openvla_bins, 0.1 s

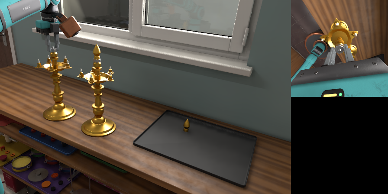R -416 -220 1090, -6 90 42, 68 -28 68, 27. Base. Camera 622, 6 -90 -42

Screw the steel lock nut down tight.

128 128 128 130 92 111 95 128 128 128
